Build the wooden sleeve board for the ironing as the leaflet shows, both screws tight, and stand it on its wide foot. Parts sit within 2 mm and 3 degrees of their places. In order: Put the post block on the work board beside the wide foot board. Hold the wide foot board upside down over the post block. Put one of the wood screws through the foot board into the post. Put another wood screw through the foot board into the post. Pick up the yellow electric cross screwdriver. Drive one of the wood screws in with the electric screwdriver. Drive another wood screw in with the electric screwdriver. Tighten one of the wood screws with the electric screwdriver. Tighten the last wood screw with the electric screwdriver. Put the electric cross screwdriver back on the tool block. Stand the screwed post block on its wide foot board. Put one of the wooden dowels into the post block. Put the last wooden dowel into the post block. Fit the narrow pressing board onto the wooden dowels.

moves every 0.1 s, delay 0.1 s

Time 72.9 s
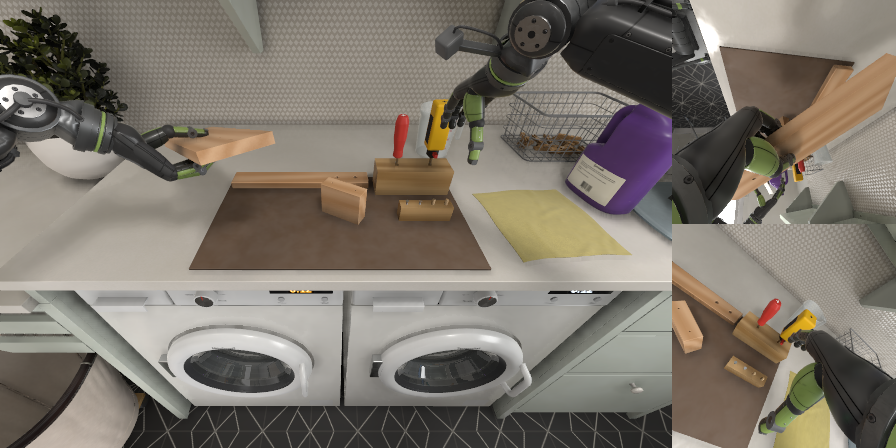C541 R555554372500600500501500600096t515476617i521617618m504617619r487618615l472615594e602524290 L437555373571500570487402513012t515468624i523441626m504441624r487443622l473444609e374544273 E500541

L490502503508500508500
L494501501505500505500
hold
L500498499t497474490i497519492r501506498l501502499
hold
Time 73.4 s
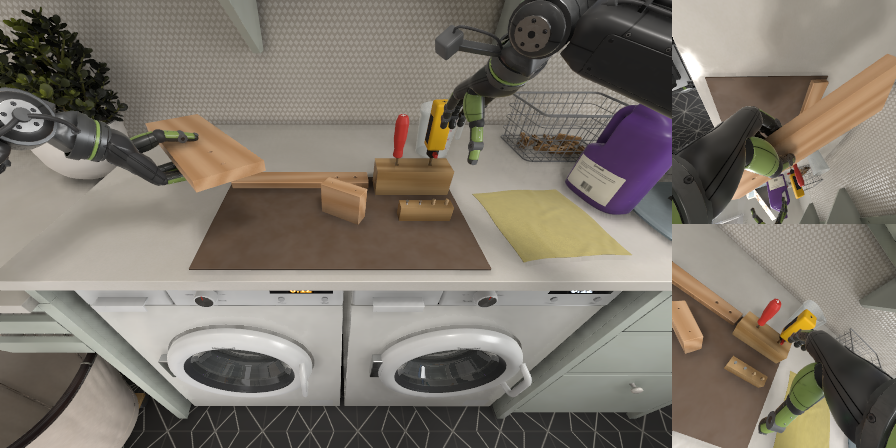C541 R555554372500600500501500600096t515476617i521617618m504617619r487618615l472615594e602524290 L431558375572500570500400500012t515468624i523441626m504441624r487442622l473444609e373545271 E500541

hold
hold
hold
L502497498
L503497498
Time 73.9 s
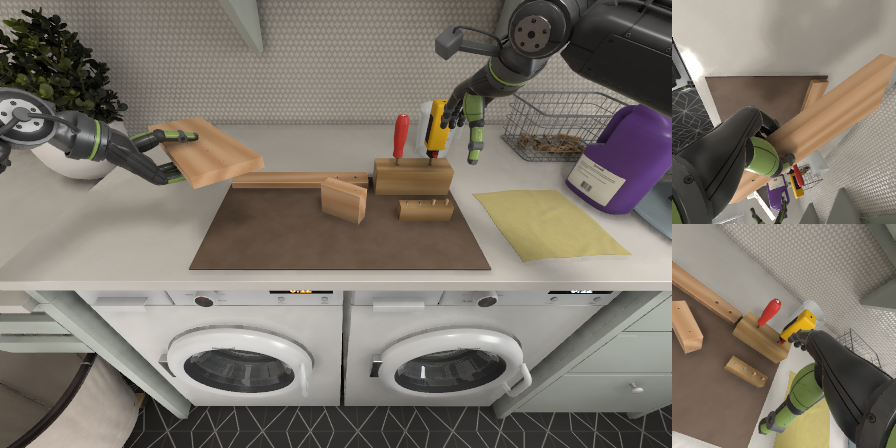C541 R555554372500600500501500600096t515476617i521617618m504617619r487618615l472615594e602524290 L431558375571500570500400500012t515468624i520440626m504441624r487443622l473445609e373545271 E500541

hold
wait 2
Ri500499500m500499500
Rt500502502i499497502m500486502r500493502l500499501 Ll500501500
Rt500506504i496493504m500452494r500464503l501483510
Rt501509505i495491505m502434472r501430480l505447508
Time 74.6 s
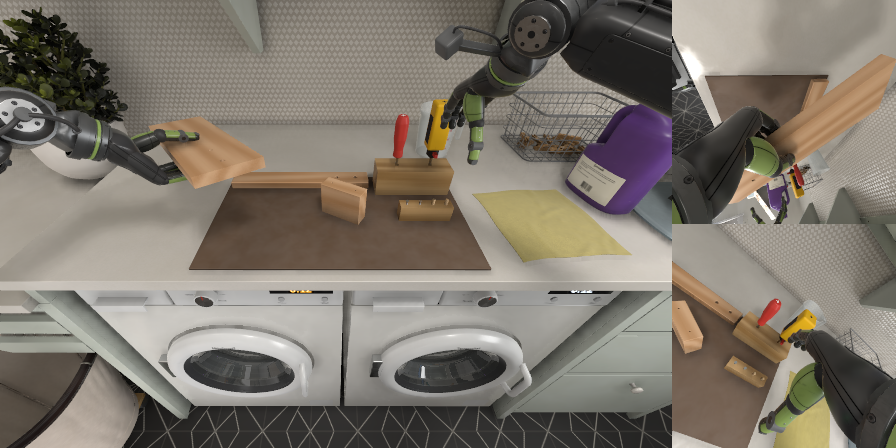C541 R555554372500600500501500600096t515477618i520615619m504609620r487614617l472614595e602524290 L432558375572500570500400500012t515468624i520440626m504441624r487443622l473445609e373545271 E500541

Rt500510504i496491504m502445460r502433455l507428483
Rm503475465r505460454l506444456
Rm501492481r503491473l506475457
Rm500498491r500499488
Rr500500494l501501494
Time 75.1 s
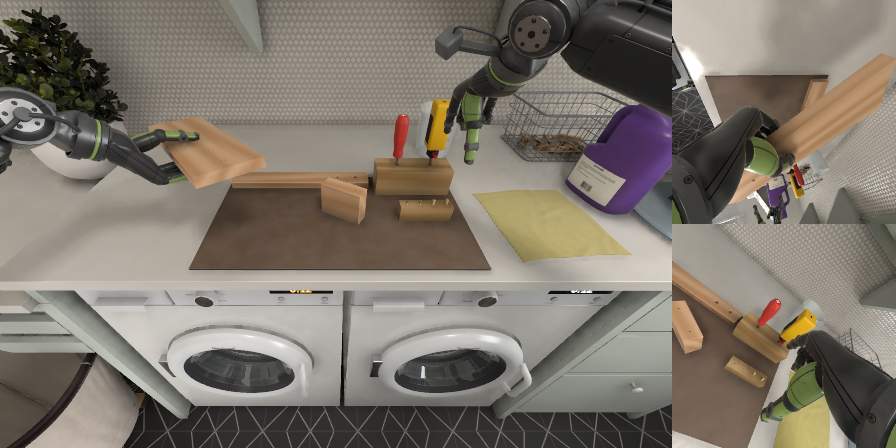C541 R555554372500600500501500600072t515488623i516606623m506545578r490540572l478538566e602524290 L431558375571500570500400500012t514468624i520440626m504441624r487443622l473445609e373545271 E500541

hold
Rl500501499
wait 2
R499501497500498500500t500506502i499494502
R496505494500496500500t500516500i499481497
R492511491500494500500t500517497
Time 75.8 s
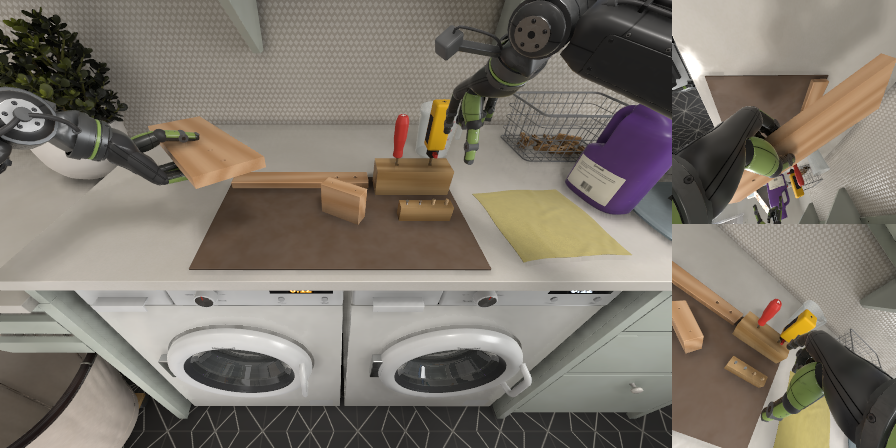C541 R554554372500600500500500600070t515489623i515604624m506544574r490540567l479539559e602525290 L431558375571500570500400500012t514468624i520440626m504441624r487443622l473445609e373545271 E500541

R489516489500492500500t500513495i500486491
R487519487500491500500t500510489i501488485
R485520485500490500500t501510486i502489488
R484521485500489501500t501512488i502490492
R485521485500489501500t501512493i501491498e504508499
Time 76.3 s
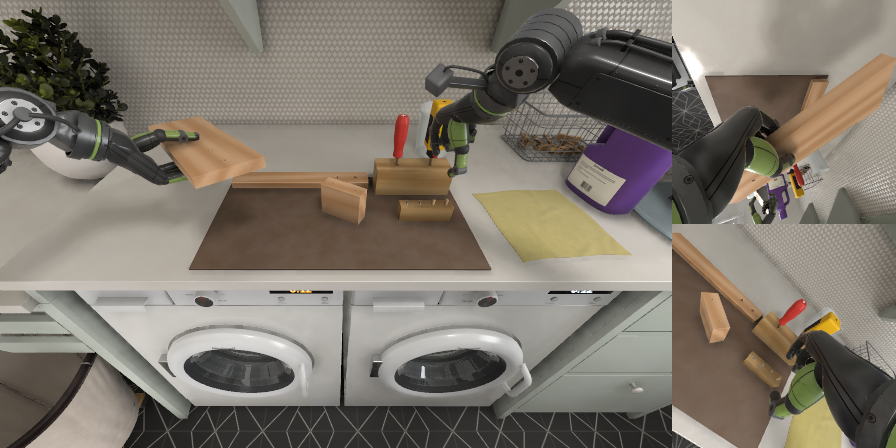C541 R547564366501600500485500599033t516512614i516577609m506544574r490540567l479539559e605529289 L431558375571500570500400500012t514468624i520440626m504441624r487443622l473445609e373545271 E500541

R486520486500490500500t501510498i501489500 Le501497501
R488516487500491500500t501510499i500495500
R491512490499493500500i501495500 Lt496475490l500501500
R495507494500496500500t500505500
Rt500497500i500499500
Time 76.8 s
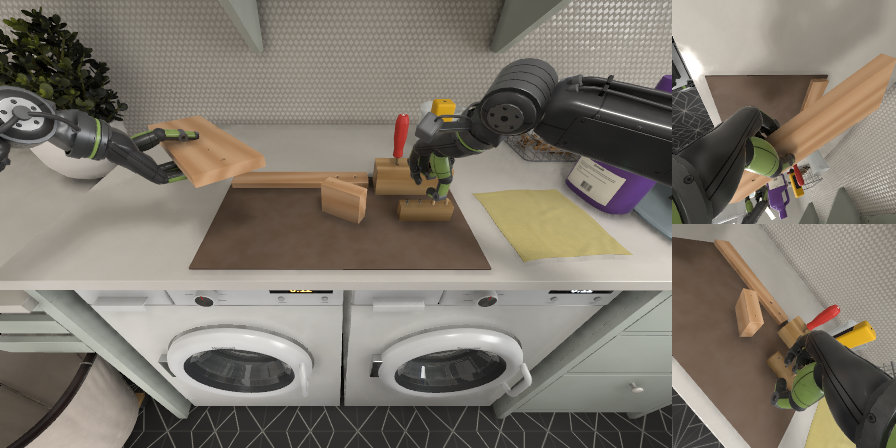C541 R539574360501600500467500594011t517529607i518565608m506544574r490540567l479539559e607533289 L431557375571500570500400500012t514468624i520440626m504441624r487443622l473444609e373544271 E500541

R501500498500500501500t500498499i501496499m500500499r500501498l500500499
Rt500501500i500499500m501500500r500500499l501500500
Rt500502499i500497499r500500499
Rt500503500i499501500m500500501r500500501l500500501
Rt500501499i500498499r499500500
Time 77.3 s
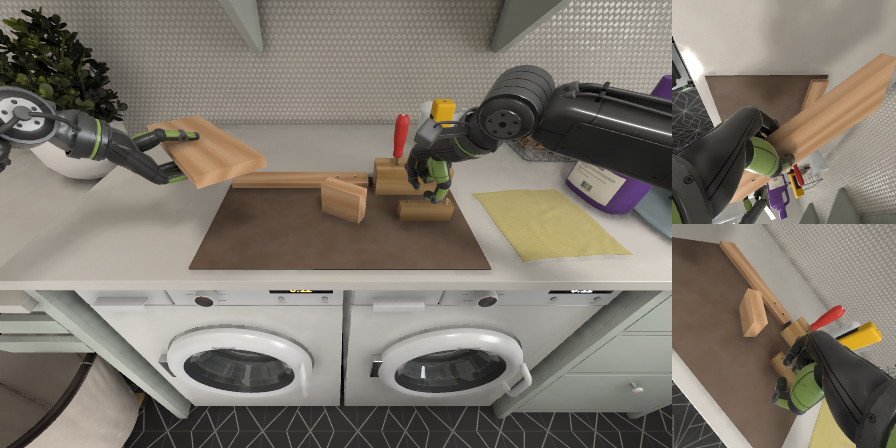C541 R539574360500600500467500594008t517530606i518563607m506544574r490540566l479539559e607533289 L432557375572500570500400500012t514468624i520440626m504441624r487443622l472444609e373544271 E500541

R502499499t500501500i500501500r500500501
hold
R502499499i500501501
hold
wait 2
B507500500
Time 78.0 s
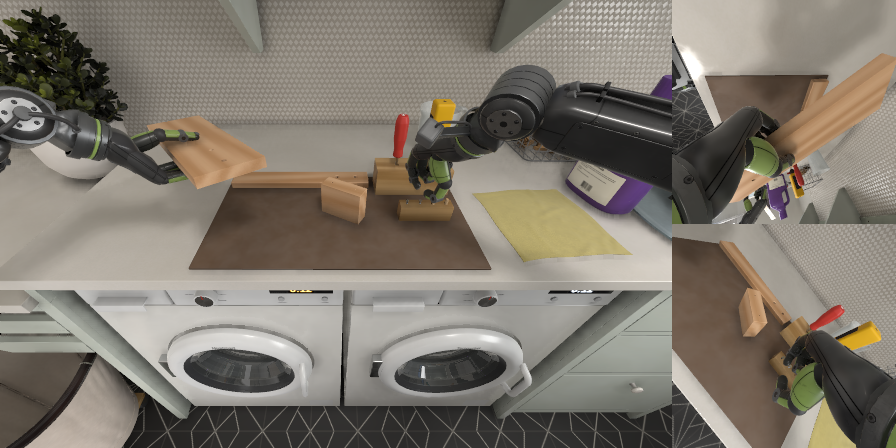C541 R540574360500600500467500594008t517531606i518563608m506544574r490540566l478539560e608533289 L431557375571500570500400500012t514468624i520440626m504441624r487443622l472444609e373544271 E500541

B518499500
R501500502 B530498499
B538497499
B541497499
B537498499
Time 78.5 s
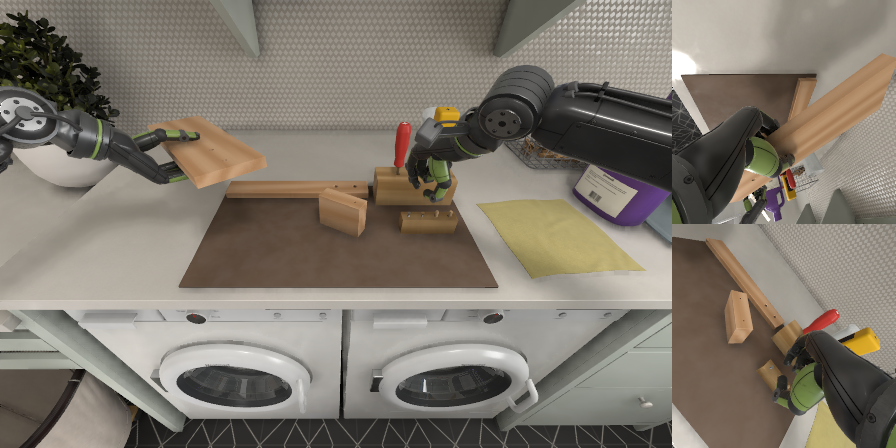C542 R540575360500600500467500594008t517531606i518563608m506544574r490540566l478539560e607533289 L431558376571500570500400501012t514468624i520440626m504441624r487443622l472444609e373544271 E500541

Lt498475490i500520491l501501499 B527499499
B513499500
hold
hold
hold
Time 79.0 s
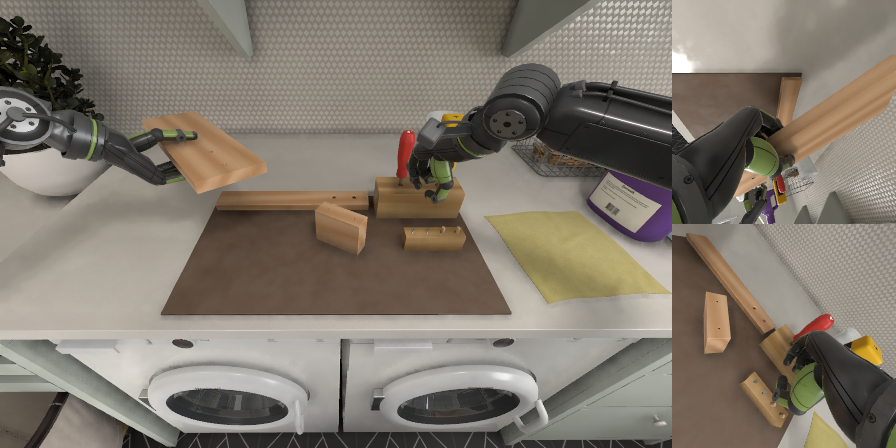C542 R540574358500600500467500594008t517531606i518563608m506544574r490540567l478539560e608533287 L431557373571500570500400500012t514469625i524442625m504441624r487443622l473444609e373544269 E500541

hold
hold
hold
hold
hold
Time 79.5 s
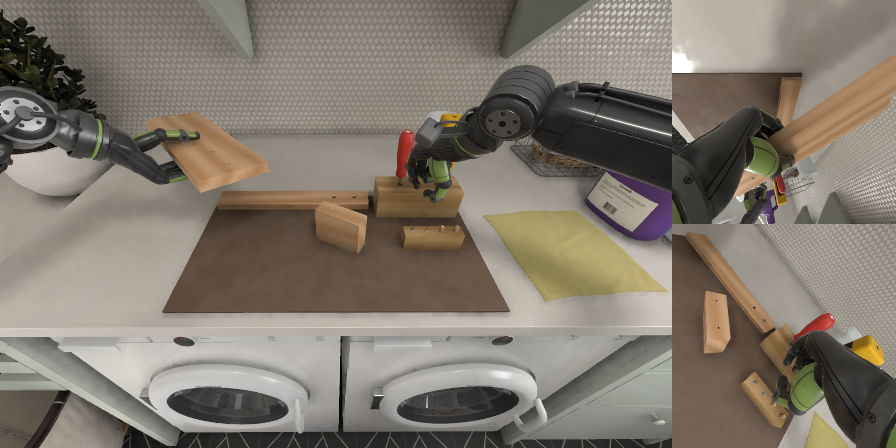C542 R540575360500600500467500594008t517531606i518563608m506544574r490540567l478539560e607533288 L432558375572500570500400501012t514469625i524442625m504442624r487443622l473444609e373544270 E500541

hold
R500497497 Lt500474490m500505498r501506497
R500496498
R498498497500501500500
R497501494500502500500
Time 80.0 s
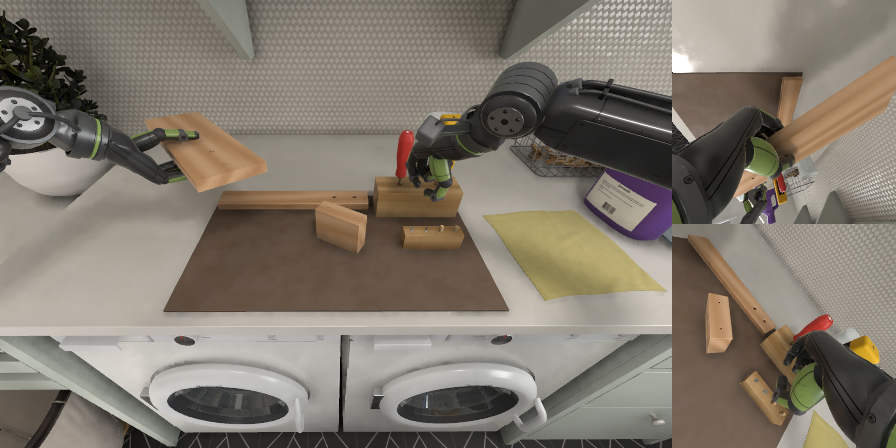C541 R539573360500600500467500594008t517531606i518563608m506544574r490540567l478539560e608533289 L431557375571500570500400500012t514469625i524442625m504442624r488443622l473444609e373544271 E500541

R498503493
R499504494
hold
R501501499
hold
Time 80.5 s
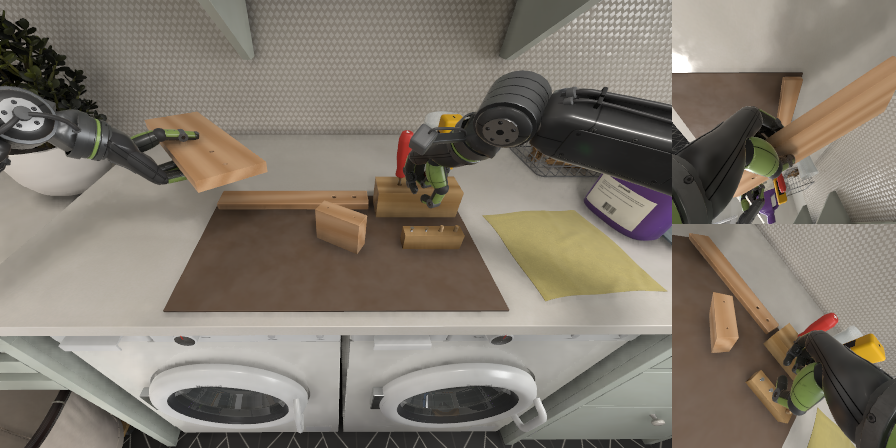C541 R538575358500600500468500595008t517531606i518563608m506544574r490540567l478539560e608533289 L431557375571500570500400500012t514469625i524442625m504442624r488443622l473444609e373544271 E500541

hold
L507500498501499500500t501474490i496520491r501505498l501502500
L515502497501497501500
L527506497501494502500
L537508497502492502500i492520490l501502499
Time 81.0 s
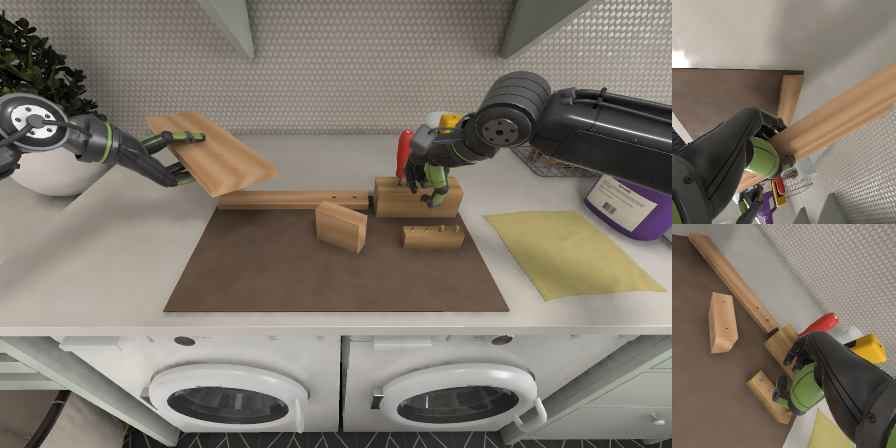C541 R538575358500600500468500595008t517531606i518563608m506544574r490540567l478539560e608533289 L435559375569500572501400500012t514470625i528444624m504442624r488443622l473444609e374543271 E500541

L545510496503491502500t502471489m500503498r500504498
L549511495503490502500
R501499498 L550511494503489502500t504472490i497518492
L548511495503489502500
L546512496503489502500
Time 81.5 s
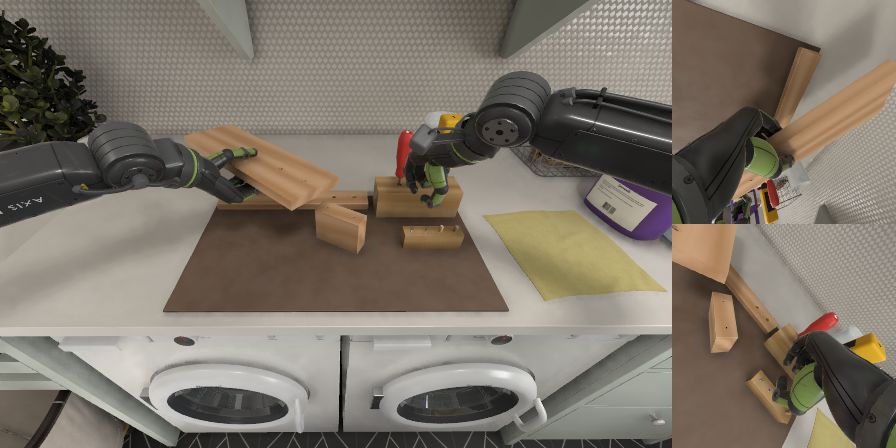C541 R538575358500600500468500595008t517531606i518563608m506544574r490540567l478539560e607533289 L462566373554499584506400495012t513469624i519441625m504442624r488443621l474445608e383539285 E500541

L543512496504490502500i501518493m501505499e533501535
L533513496503493501500t503475490i502519492r500502499l498498501
L521514497502495501500
L509515498
L502514498500499500500t501476491i499521491m500506497l500501500
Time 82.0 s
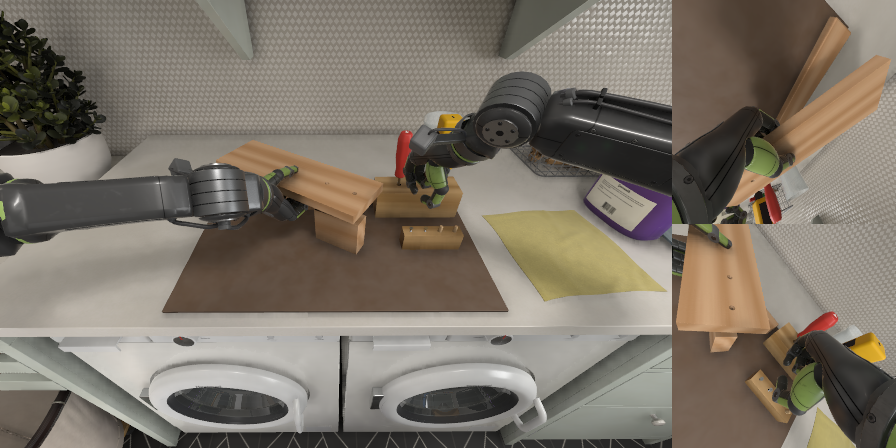C542 R538576357500600500468500595008t517531606i518563608m506544574r490540567l478539560e607533289 L477574373543496590510401491012t515467624i521440626m505441625r488442621l472443609e394541296 E500541

L499510499
L499505499
L500501499
hold
hold
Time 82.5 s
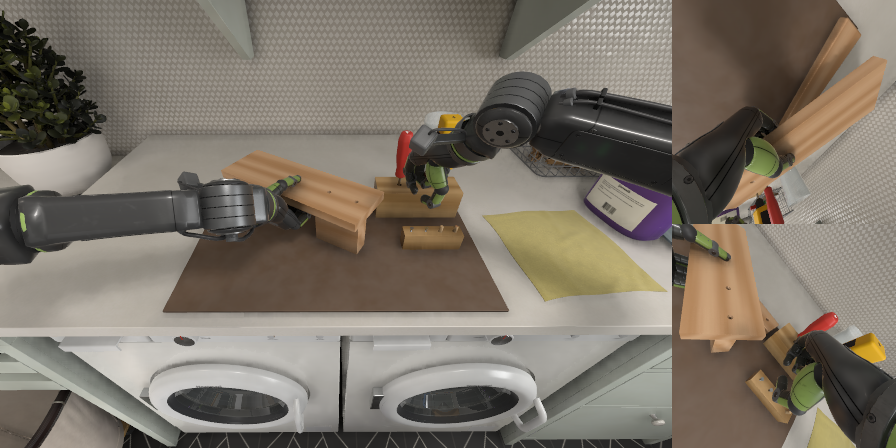C541 R538576357500600500468500595008t517531606i518563608m506544574r490540567l478539560e607533289 L477579373543496590509401492012t515467624i518440625m505441624r488443621l473445609e395545298 E500541

hold
hold
hold
L499498498
L498498499
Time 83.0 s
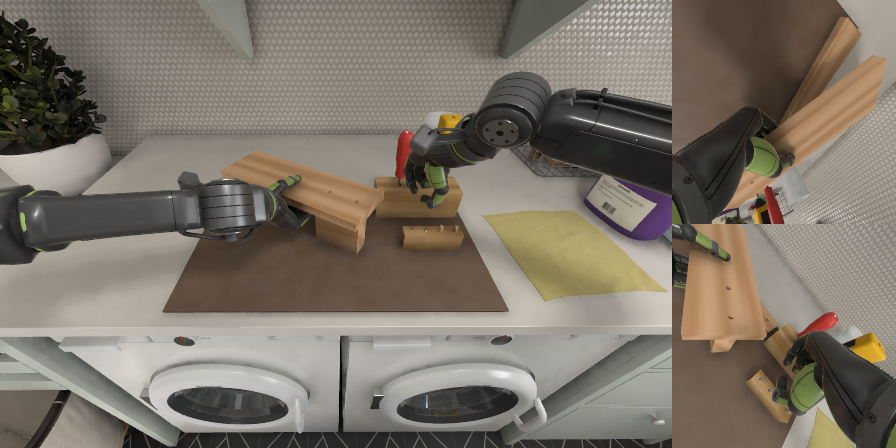C541 R538576357500600500468500595008t517531606i518563608m506544574r490540567l478539560e607533289 L477579373543497590509401492012t515467624i518440625m505441624r488443621l473445609e395545298 E500541

hold
Lt501476491r500502500l500499500
hold
hold
L500499498501499501500
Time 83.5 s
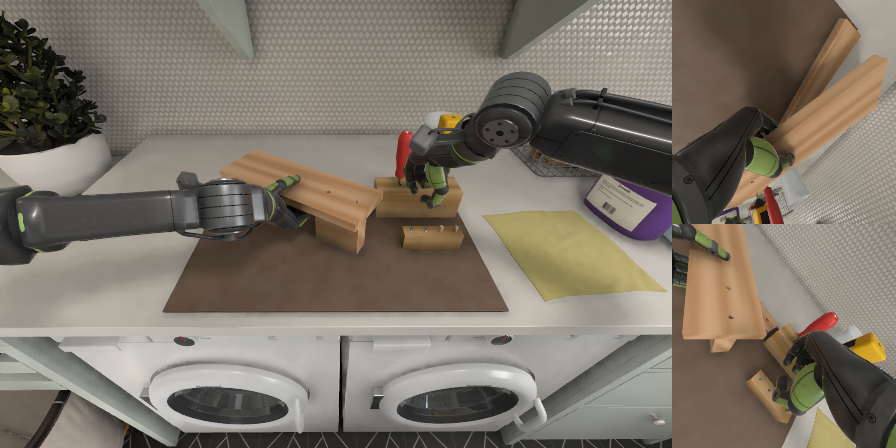C541 R538576357500600500468500595008t517531606i518563608m506544574r490540567l478539560e607533289 L477579373543497590509401492012t514467624i518440625m505441624r488443622l473444609e395545297 E500541

L499500498501499502500t501476491r501504499l500501500
L498503498501498504500
L497504498502497505500
L498504497502498505500
L498504498501498504500
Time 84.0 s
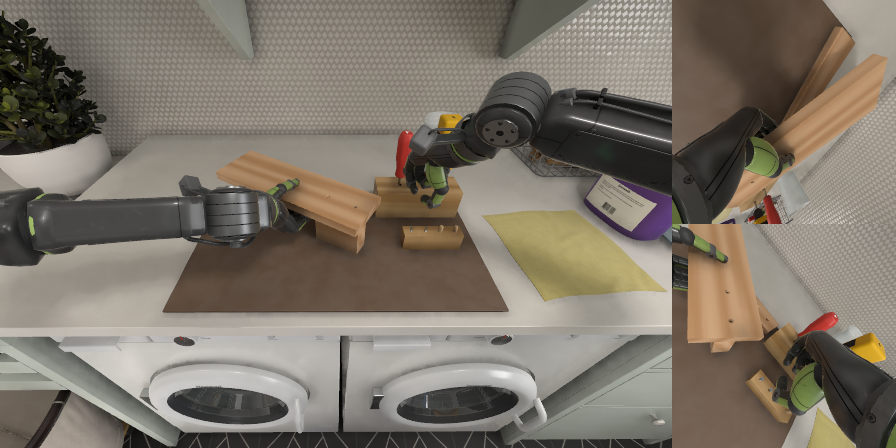C541 R538576357500600500468500595008t517531606i518563608m506544574r490540567l478539560e607533289 L476581373540497592516402490012t514467624i518440625m505441624r488443622l473444609e396545298 E500541

L499504499
L499504499e501500501
L499503498501500500500
hold
L500500499t499476491i502522490l500499500
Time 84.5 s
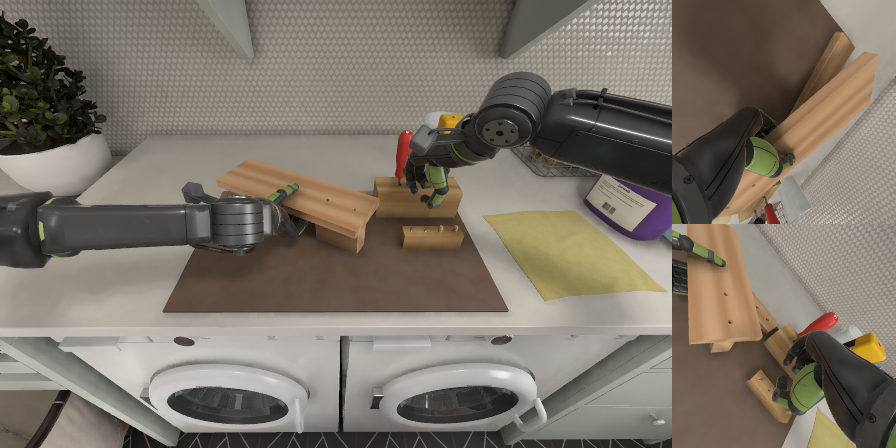C541 R538576357500600500468500595008t517531606i518563608m506544574r490540567l478539560e607533289 L475584372539497592518402489012t515467624i517440625m505441624r488444621l473444609e397546299 E500541

L500499499500500501500
hold
hold
L500497499500500499500t499476491r500501500l500501500
L500497499499500498500
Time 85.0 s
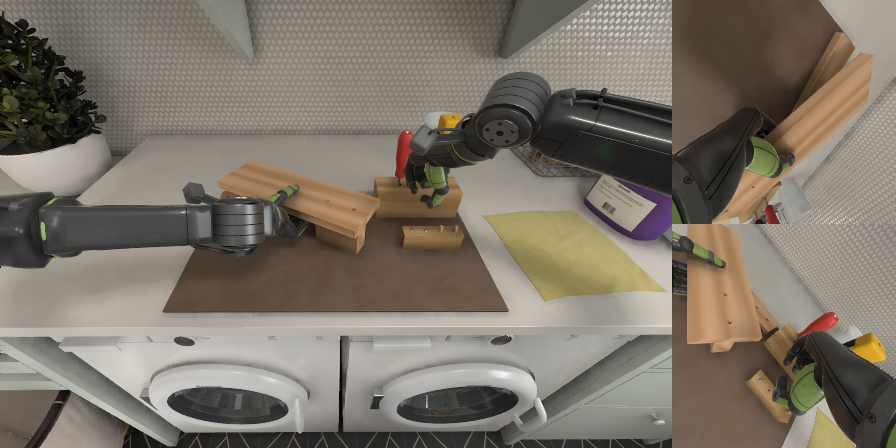C541 R538576357500600500468500595008t517531606i518563608m506544574r490540567l478539560e607533289 L475584372539498592519402490012t514468624i516440625m504441624r488445621l473444609e397546299 E500541

L499496499498500497500
L499496499498500496500
L499496499499500497500
hold
hold
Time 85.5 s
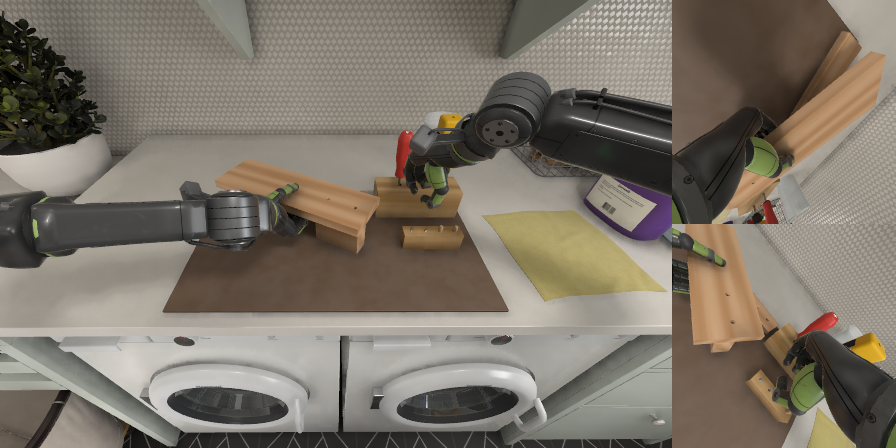C541 R538576357500600500468500595008t517531606i518563608m506544574r490540567l478539560e607533289 L475583373539499592514401493012t513468624i516441625m504441624r488443622l473445609e396546298 E500541

L500499499501501501500
L500499499502501503500
L499500498503500504500
L500499498502500503500
L500499499501500502500i504523490r500503499l500499500
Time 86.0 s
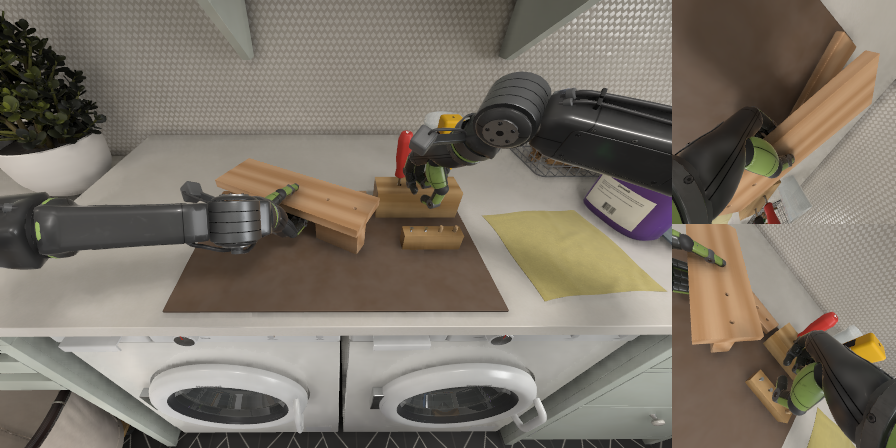C541 R538576357500600500468500595008t517531606i518563608m506544574r490540567l478539560e607533289 L475584372540498592518402490012t514468624i516440625m504441624r488444622l473445609e396546299 E500541

hold
hold
hold
L499499498t499476491i504522490l500501500
hold
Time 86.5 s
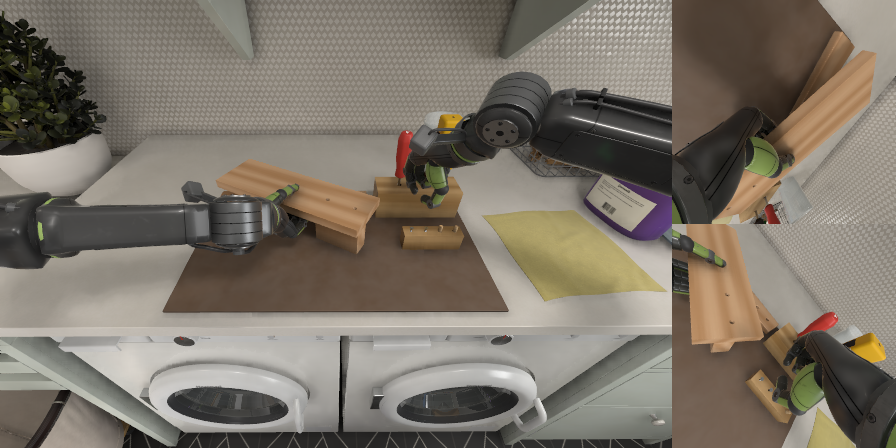C541 R538576357500600500468500595008t517531606i518563608m506544574r490540567l478539560e607533289 L475584373540498592519402489012t514468624i517440625m504441624r488445622l473444609e397546299 E500541

hold
L499498499501501501500i500521491
L499498499501502501500i499520492l500499500
hold
L499498498500501500500
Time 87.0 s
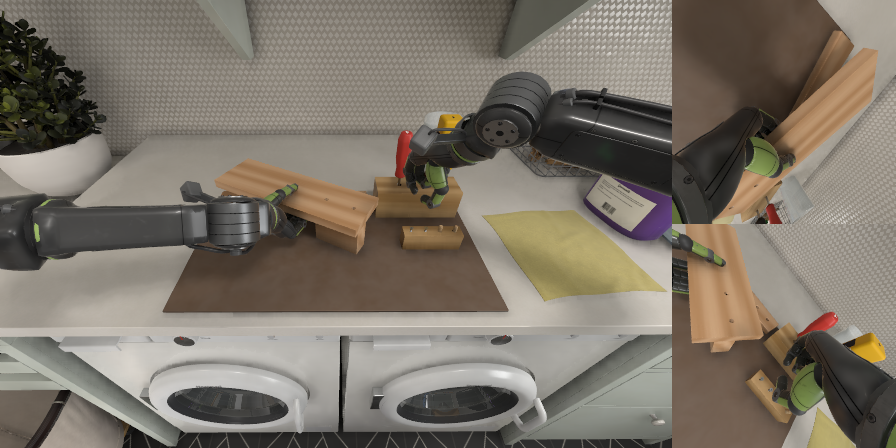C541 R538576358500600500468500595008t517531606i518563608m506544574r490540567l478539560e607533289 L475584373541497591519402489012t515468624i522440626m505442624r488445622l473444609e396547298 E500541

hold
L500498499
hold
hold
hold
